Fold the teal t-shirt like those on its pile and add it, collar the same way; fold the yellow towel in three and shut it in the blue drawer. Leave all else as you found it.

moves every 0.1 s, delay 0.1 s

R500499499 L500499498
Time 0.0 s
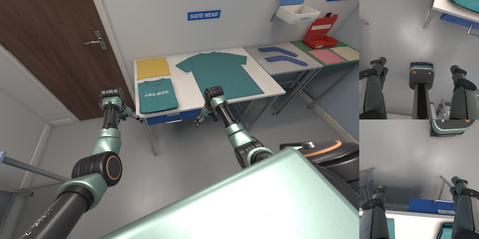C554 R537673371500600500407500462126t500425646i512574647m488574647e562621295 L426660357500600500593500538126t500575645i512426647m488426647e439600278 E478554

R500496499 L500496498
R500489499e499491501 L500489498e499489502
R499482498e498482501 L500482499e498480502
R500479498e498478501 L500479499e498476502
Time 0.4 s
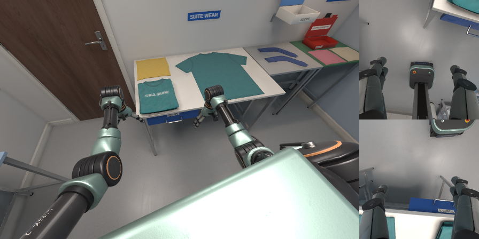C554 R537673371500600500407500462126t500425646i512574647m488574647e562622295 L427660356500600499593500538126t500575645i512426647m488426647e440601277 E478554

R500484498e498483501 L499485497e498482501
Re498492501 L499492498e498490501
hold
R499499499
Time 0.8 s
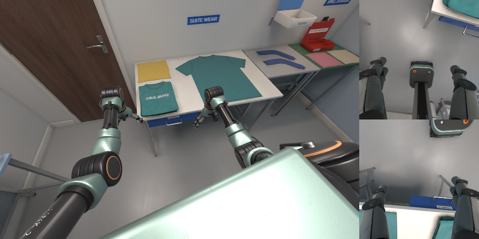C554 R537674371500600500407500462126t500425646i512574647m488574647e562621296 L426660357500600500593500538126t500575645i512426647m488426647e439600278 E478554

hold
hold
hold
B503500498
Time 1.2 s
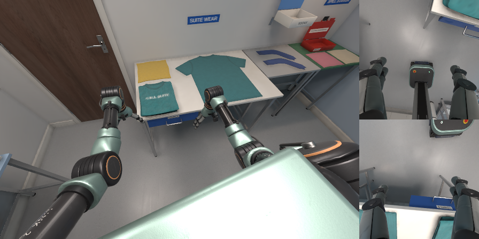C554 R537673371500600500407500462126t500425646i512574647m488574647e562621295 L426660357500600500593500538126t500575645i512426647m488426647e439600278 E478554

L500499498 B509501493
B516502487
B523503481
B529504476
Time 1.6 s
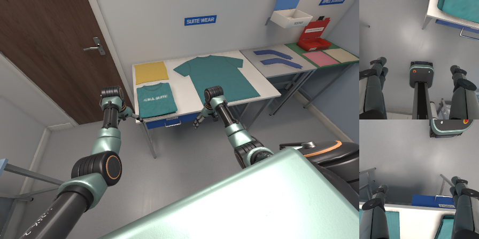C554 R537673372500600500407500462126t500425646i512574647m488574647e561621296 L426660357500600500593500538126t500575645i512426647m488426647e439600278 E478554

R499499500 B536505471
B540505467
B546505463
B550505459
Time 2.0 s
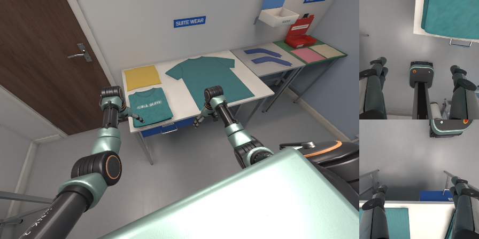C554 R537673372500600500407500462126t500425646i512574647m488574647e562621295 L426660357500600500593500538126t500575645i512426647m488426647e440599275 E478554

B553506456
B558506452
B560506451
B562506449
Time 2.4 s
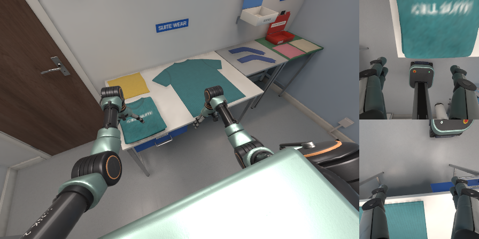C554 R537673372500600500407500462126t500425646i512574647m488574647e562621294 L426660357500600500593500538126t500575645i512426647m488426647e440600274 E478554

B563507449
B564507448
B561506449
B560506451
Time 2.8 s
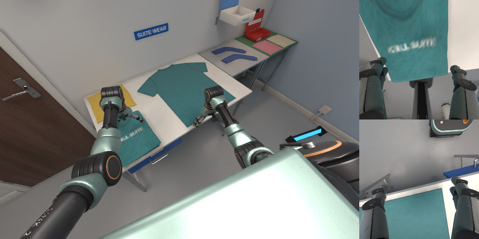C554 R537673371500600500407500462126t500425646i512574647m488574647e563621295 L427661356500600499593500538126t500575645i512426647m488426647e440600277 E478554

B560506451
B557506453
B553505457
B548505461
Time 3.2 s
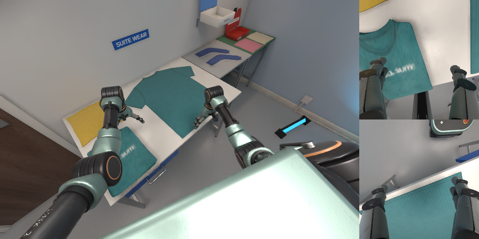C554 R537673371500600500407500462126t500425646i512574647m488574647e563621295 L427660356500600499593500538126t500575645i512426647m488426647e440600277 E478554

B544505464
B538505468
B531504474
B525503479
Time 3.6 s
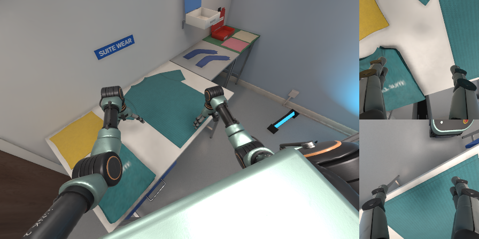C554 R537673371500600500407500462126t500425646i512574647m488574647e563621294 L427660356500600499593500538126t500575645i512426647m488426647e440600277 E478554

B519502484
B512502490
B506501495
hold
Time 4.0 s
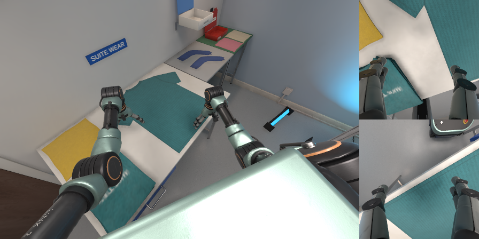C554 R537673370500600500407500462126t500425646i512574647m488574647e562621294 L427660356500600499593500538126t500575645i512426647m488426647e440600277 E478554

hold
hold
hold
hold
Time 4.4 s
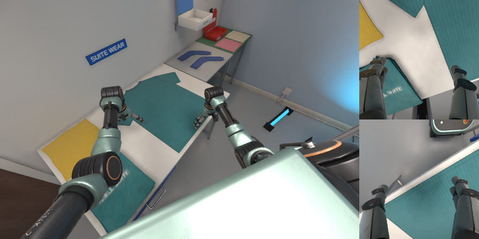C554 R537673371500600500407500462126t500425646i512574647m488574647e562621296 L426660357500600500593500538126t500575645i512426647m488426647e439600278 E478554

B502500500
B508500501
B518499502
B529498502
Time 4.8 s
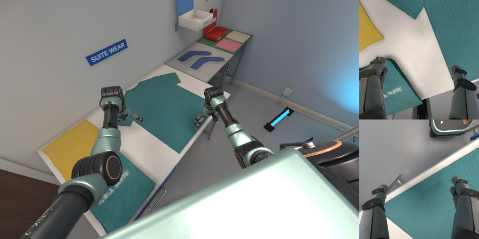C554 R537673372500600500407500462126t500425646i512574647m488574647e562621296 L426660357500600500593500538126t500575645i512426647m488426647e439600278 E478554

B539498503
B548498504
B553498505
B554498505
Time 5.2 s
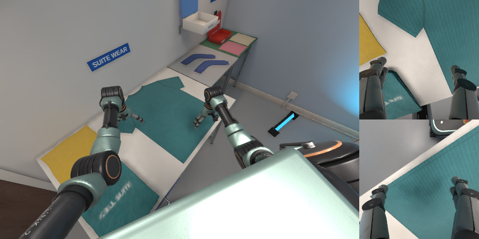C554 R537674371500600500407500462126t500425646i512574647m488574647e562621296 L426661357500600499593500538126t500575645i512426647m488426647e439599278 E478554

B556497505
B554497504
B551498504
B546498504
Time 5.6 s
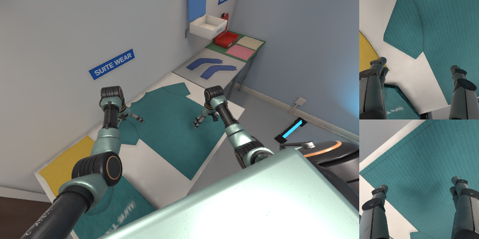C554 R537673371500600500407500462126t500425646i512574647m488574647e562621295 L427660356500600500593500538126t500575645i512426647m488426647e439600277 E478554

B539498504
B529499503
B517499501
B507499500
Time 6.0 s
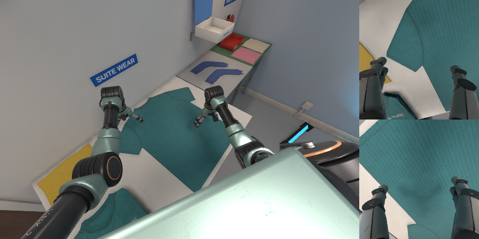C554 R538674370500600499407500462126t500425646i512574647m488574647e563621293 L427661355500600499593500538126t500575645i512426647m488426647e441600275 E478554

hold
hold
hold
hold
